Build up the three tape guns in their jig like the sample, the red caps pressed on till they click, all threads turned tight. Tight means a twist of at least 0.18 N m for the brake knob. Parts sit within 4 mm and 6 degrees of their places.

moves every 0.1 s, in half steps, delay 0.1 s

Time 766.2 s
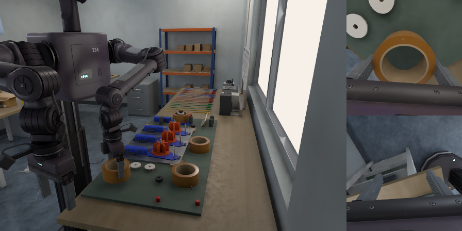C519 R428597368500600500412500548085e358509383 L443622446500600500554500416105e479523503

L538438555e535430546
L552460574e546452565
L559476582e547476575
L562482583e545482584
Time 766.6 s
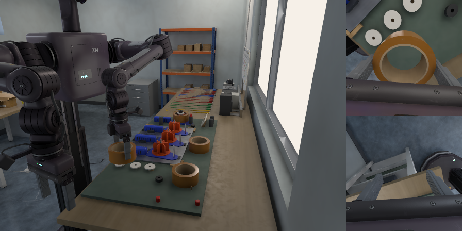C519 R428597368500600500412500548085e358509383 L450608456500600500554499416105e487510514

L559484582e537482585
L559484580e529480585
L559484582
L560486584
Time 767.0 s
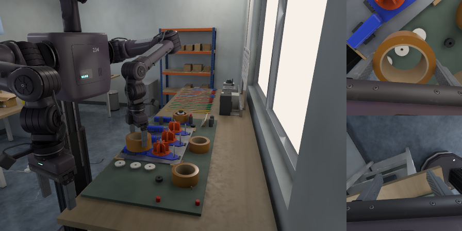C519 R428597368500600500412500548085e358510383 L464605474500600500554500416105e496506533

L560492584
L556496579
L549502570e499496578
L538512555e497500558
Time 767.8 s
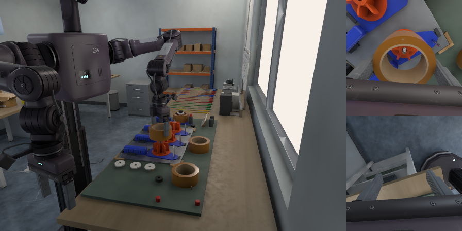C519 R428597369500600500412500548085e358510383 L483606500500600500554500416105e498505565

hold
hold
hold
L498502501
L498510501
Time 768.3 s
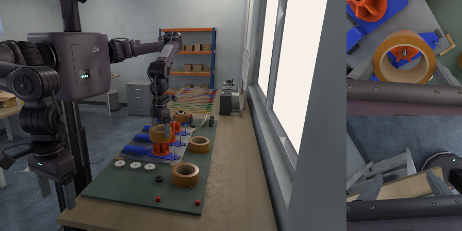C519 R428597368500600500412500548085e358509383 L484608500500600500554500416105e499507565

L499520503
L499524503
L499524503
L499524503
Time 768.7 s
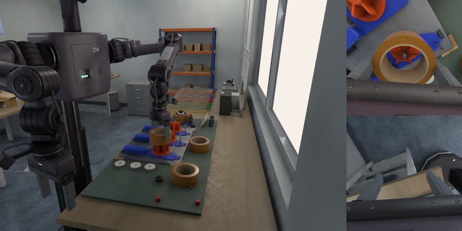C519 R428597368500600500412500548085e358509383 L484613500500600500554500416105e499510564

L499528504
L499532504
L499534503
L501532502
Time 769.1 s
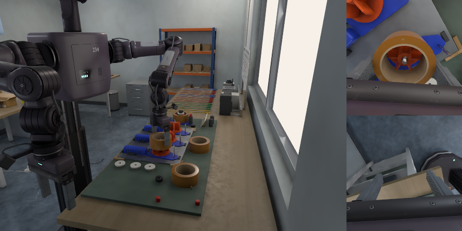C519 R428597368500600500412500548085e358509383 L484619500500600500554500416105e500514562

L499524503
L499516503
hold
hold
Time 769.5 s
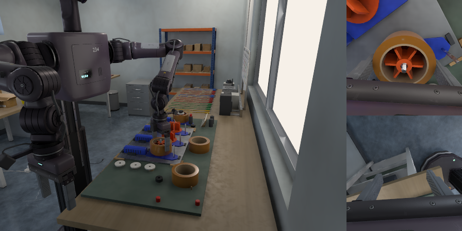C519 R428597368500600500412500548085e358509383 L484625500500600500554500416105e500517561

hold
L499498503500500500510
hold
hold
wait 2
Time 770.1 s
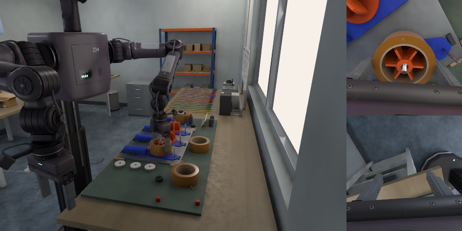C519 R428597368500600500412500548085e358509383 L484626500500600500554500416105e500517561

hold
L501500502
hold
L499500503
hold
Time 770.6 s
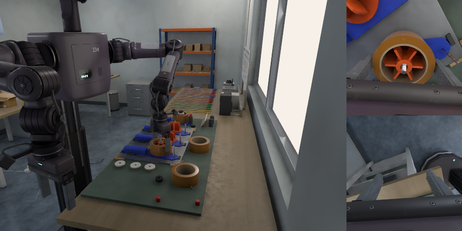C519 R428597368500600500412500548085e358509383 L484626500500600500554500416110e500517561

hold
L499480503
L499458503e499476509
L502436499e497462511
L506424492e497458503
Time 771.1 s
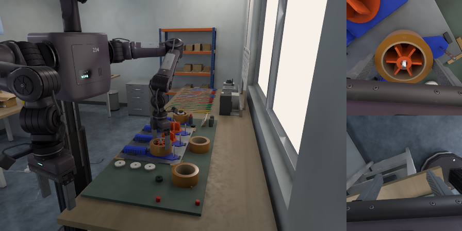C519 R428597368500600500412500548085e358510383 L484623500500600500554500416110e500515562

L519440460e500468473
L534468429e502482441
L544488413
L545496408
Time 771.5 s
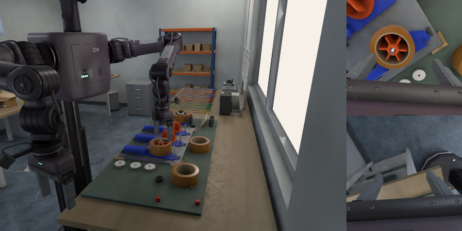C519 R427597369500600500412500548085e358510383 L488609491500600500554500416110e499508557

L543504411
L544506413
L543510415
L543516415
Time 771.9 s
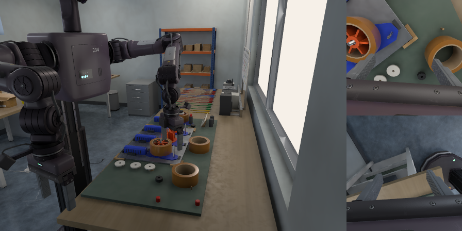C519 R428597368500600500412500548085e358510383 L497609473500600501554501416110e498510538

L540522420
L536524428e462524411
L529526445
L522526462
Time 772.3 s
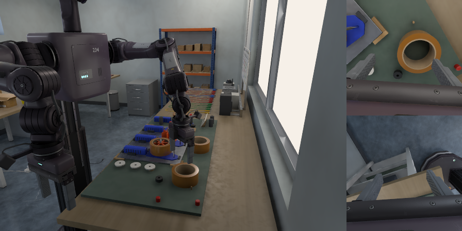C519 R428597368500600500412500548085e358510383 L507614452499600501554501416110e491515519

L510522480
L505514494
L501508502
hold
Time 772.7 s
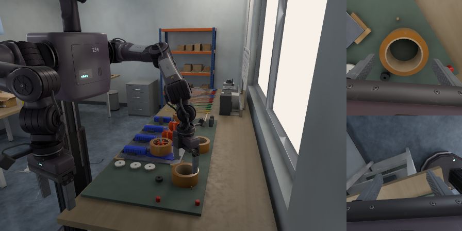C519 R428597368500600500412500548085e358509383 L510619446500600500554501416110e485520510

hold
L499498504
L499500504
L497510505
L495522506
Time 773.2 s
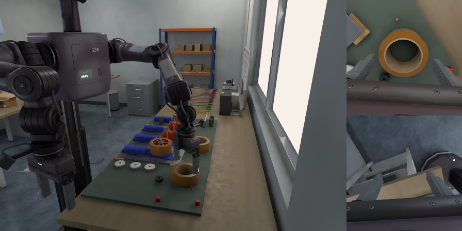C519 R428597368500600500412500548085e358509383 L511620446500600500554500416110e485520510

L497532505
L499536503
L497532503
L497520505
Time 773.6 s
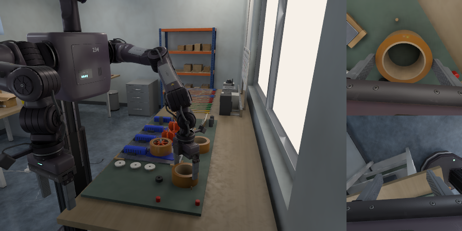C519 R428597368500600500412500548085e358509383 L510627446500600500554500416110e484525509

L499508504
hold
hold
L497498505498500501482
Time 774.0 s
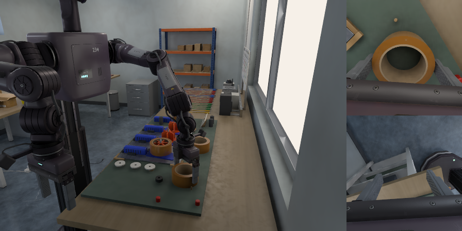C519 R428597368500600500412500548085e358509383 L510630446500600500554500416110e483527508

hold
L497498505
hold
hold
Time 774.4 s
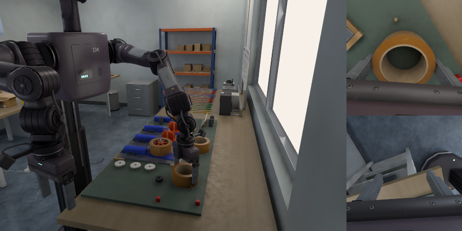C519 R428597368500600500412500548085e358509383 L510630446500600499554500416110e483527509

hold
hold
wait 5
L497480505
L497456505
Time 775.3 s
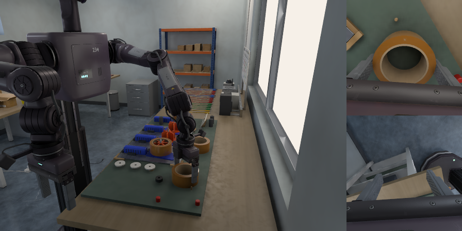C519 R428597368500600500412500548085e358509383 L510630446500600499554500416105e483527509

L499432504
L497418509
L492418534
L484430564
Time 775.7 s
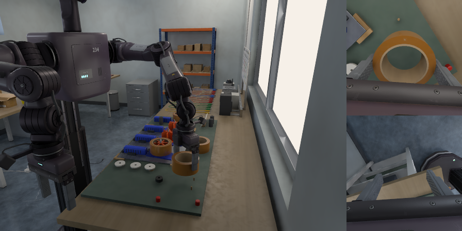C519 R428597368500600500412500548085e358509383 L510614447500600499554499416105e487518513

L483450585e539458584
L480466596e532464589
L477478601
L477486601
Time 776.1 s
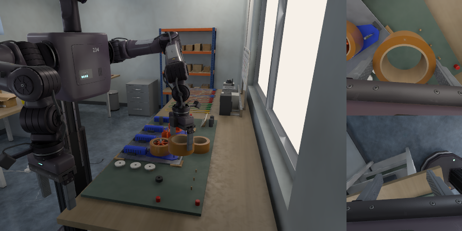C519 R428597369500600500412500548085e358510383 L506604466500600499554499416105e496508532

L477490601
L477494601
L478496603
L478496603e493494590
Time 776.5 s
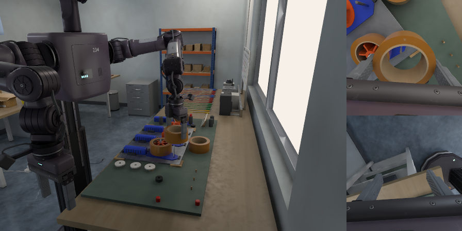C519 R428597368500600500412500548085e358510383 L502603485500600499554499416105e499506554

L477498601e486496584
L479498601e481504586
L480498603e473506594
L479500601
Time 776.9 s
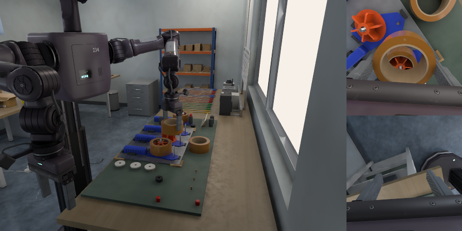C519 R428597368500600500412500548085e358510383 L497603510500600499554499416105e496505576

L478504597
L481506588
L485512567
L488520548
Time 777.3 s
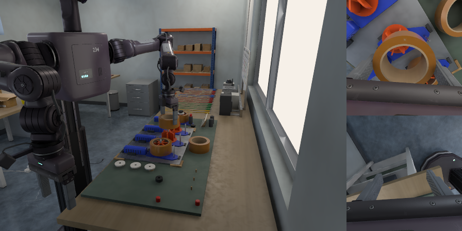C519 R428597369500600500412500548085e358509383 L493604530500600499554499416105e487509597

L491520526
L497516511
L499508504
hold
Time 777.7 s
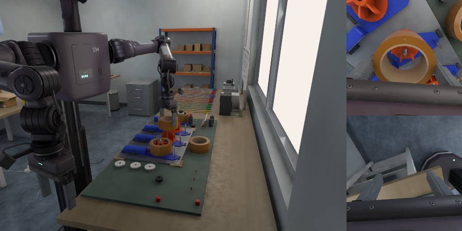C519 R428597369500600500412500548085e358509383 L492608535500600500554500416105e483512603

hold
hold
hold
L499498498
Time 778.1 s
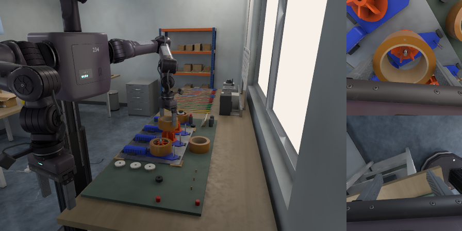C519 R428597369500600500412500548085e358509383 L492608535500600500554500416105e483512603

hold
L499498498
hold
hold
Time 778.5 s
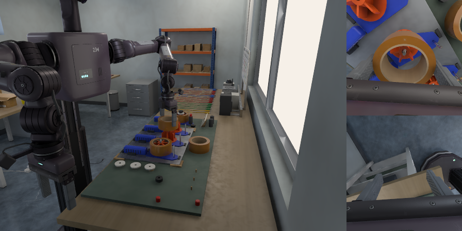C519 R428597369500600500412500548085e358509383 L492608534500600499554500416105e483512602

hold
L497506503
L497514503502500499500
L499518503
L498522501
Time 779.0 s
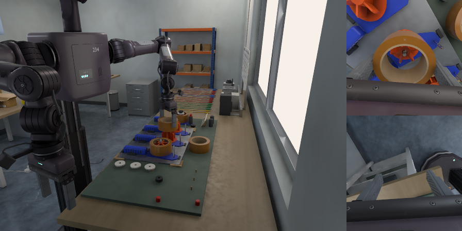C519 R428597369500600500412500548085e358509383 L492610534500600500554500416105e484512602

L500524500
L499524503
L499528503
L499534503e508518491
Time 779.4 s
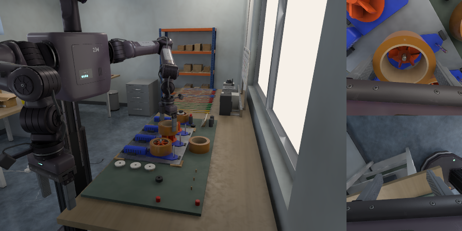C519 R428597369500600500412500548085e358509383 L492615534500600501554501416105e485514600

L498534501e505522494
L499532503e505522494
L498524501e505518494
L498514501e504510492
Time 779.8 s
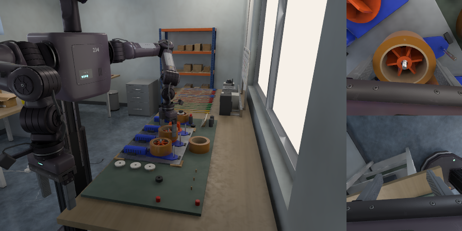C519 R428597369500600500412500548085e358510383 L492623534500600500554501416105e486518599

L499506503
hold
hold
L498500501500500500510
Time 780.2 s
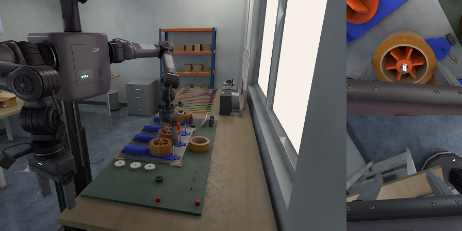C519 R428597369500600500412500548085e358510383 L492626534500600500554500416105e487519598

hold
hold
hold
hold
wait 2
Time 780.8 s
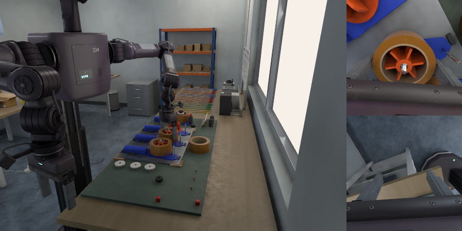C519 R428597369500600500412500548085e358510383 L492626534500600500554500416110e487520598

hold
L499480503
L499458503
L501436502
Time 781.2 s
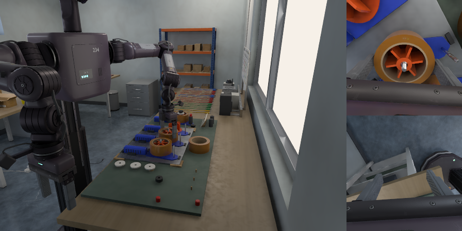C519 R428597369500600500412500548085e358510383 L492623534500600500554500416110e486519599

L507426496
L538440480
L568466464e531476457
L586486454
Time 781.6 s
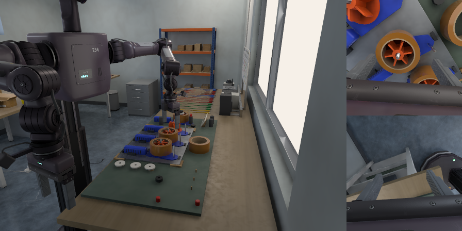C519 R427597369500600500412500548085e358510383 L497610531500600500554500416110e485515600

L589496451
L586502452
L582506453
L575514460
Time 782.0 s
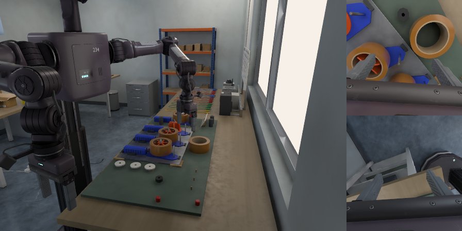C519 R428597368500600500412500548085e358509383 L517609520499600500554501416110e493513586

L566524465
L545536476e516512445
L524540488
L508532500
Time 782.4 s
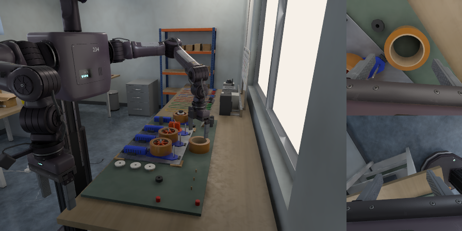C519 R428597368500600500412500548085e358509383 L530616513499600501554501416110e498515573

L501520502
L499508503
hold
hold
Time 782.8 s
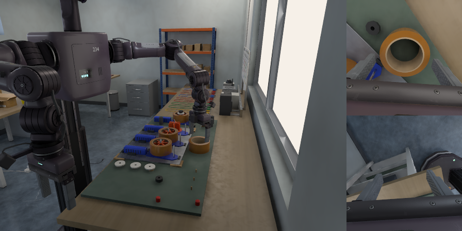C519 R428597369500600500412500548085e358509383 L530620512500600500554500416110e498517571

L501510502
L501524502
L499534503
L499536503
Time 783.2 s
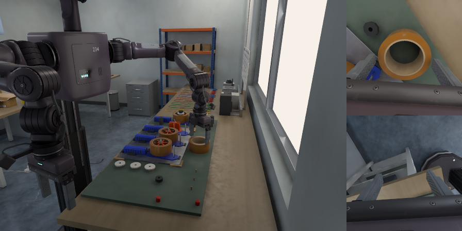C519 R428597368500600500412500548085e358509383 L531622512500600500554500416110e499518570

L499532503
L499522503
L499510503
hold
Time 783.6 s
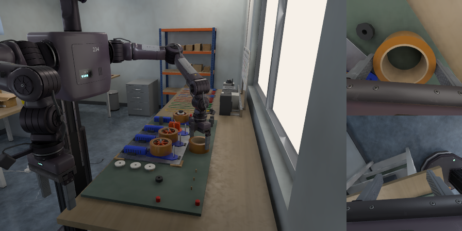C519 R428597368500600500412500548085e358509383 L531630512500600500554500416110e499522568

hold
L499498503499498498482
hold
L499498503500500500500
hold
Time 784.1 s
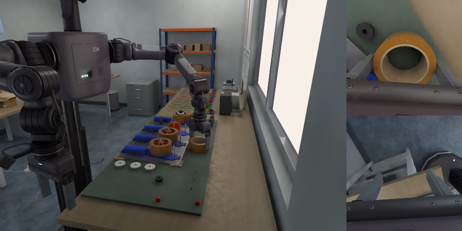C519 R428597369500600500412500548085e358509383 L531630512501600500555500417110e499522568

hold
hold
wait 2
L498480501
L498460501
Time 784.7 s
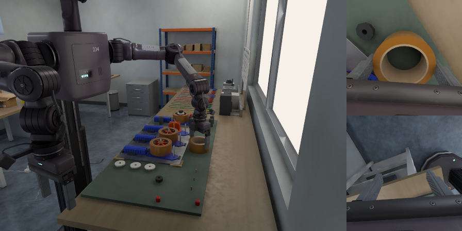C519 R428597369500600500412500548085e358509383 L531630512500600500555500416105e499522568

L501436502
Re510498499 L497418505e496460514
L489410518e492456528
L478416536e485464547
